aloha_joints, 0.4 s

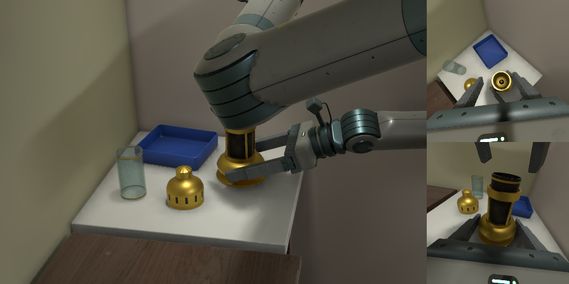R joints -8 10 -18 102 -23 -25 -149, 602 -170 29, 93 11 -35, 11 -99 0, 99. L joints 64 4 -84 95 41 -81 59, 600 -164 172, 40 -24 -89, -51 -86 1, 86. Torso joints 854. Base. Camera 239 948 675, 31 -84 -45, -94 -33 -4
[1.111, 0.066, -1.466, 1.661, 0.708, -1.411, 1.025, 0.67, -0.146, 0.173, -0.306, 1.786, -0.394, -0.430, -2.592, 0.77, 0.854, 0.000, 0.000, 0.000]

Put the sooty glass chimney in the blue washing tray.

[1.077, 0.065, -1.498, 1.644, 0.660, -1.354, 0.990, 0.67, -0.146, 0.173, -0.306, 1.785, -0.393, -0.430, -2.591, 0.69, 0.854, 0.000, 0.000, 0.000]
